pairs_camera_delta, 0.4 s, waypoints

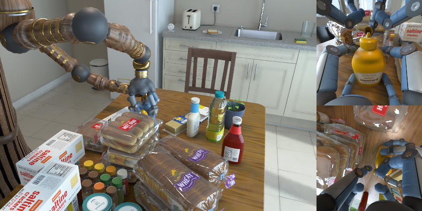R -77 43 1308, -1 96 26, 76 -16 63, 15, tips 0 0 178, 34 0 132, 0 35 132, -34 0 132. L -76 98 1394, -5 59 -81, -70 -59 -39, 122, tips 0 65 179, 64 0 179, 0 -77 179, -73 0 179. Camera 817, 1 -89 -46

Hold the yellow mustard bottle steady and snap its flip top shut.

R: position x=+0 y=+0 z=+0 grip=+1 thumb thumb_x=+0 thumb_y=+0 thumb_z=+0 index index_x=+0 index_y=+0 index_z=+1 middle middle_x=+0 middle_y=+0 middle_z=+0 ring ring_x=+0 ring_y=+0 ring_z=+0 | L: position x=+0 y=+0 z=+0 grip=-21 thumb thumb_x=+0 thumb_y=-9 thumb_z=-1 index index_x=-10 index_y=+0 index_z=-1 middle middle_x=+0 middle_y=+11 middle_z=+0 ring ring_x=+10 ring_y=+0 ring_z=+0
